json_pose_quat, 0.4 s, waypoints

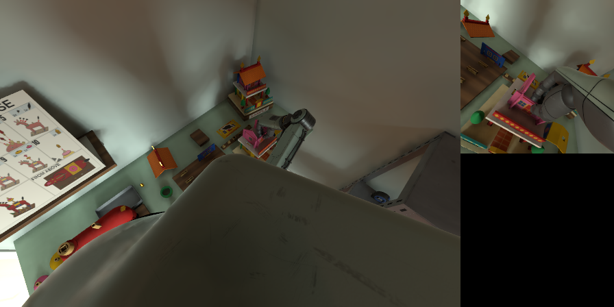R 114 -603 172, 6 -4 -100, 92 -39 7, 0, tips 19 46 148, 30 64 149, 8 65 149, -14 52 67. Base. Head -66 61. Camera 57 -60 909, 20 -44 -87, -91 -41 0
{"arm": {"position": [0.114, -0.603, 0.172], "rotation": [0.031, 0.833, 0.553, 0.015], "gripper": 0.000, "thumb": [0.019, 0.046, 0.148], "index": [0.030, 0.064, 0.149], "middle": [0.008, 0.065, 0.149], "ring": [-0.014, 0.052, 0.067]}, "base": [0.000, 0.000, 0.000], "head": [-1.152, 1.063]}

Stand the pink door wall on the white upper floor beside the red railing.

{"arm": {"gripper": 0.004, "thumb": [0.019, 0.044, 0.148], "index": [0.030, 0.066, 0.150], "middle": [0.008, 0.066, 0.149]}}
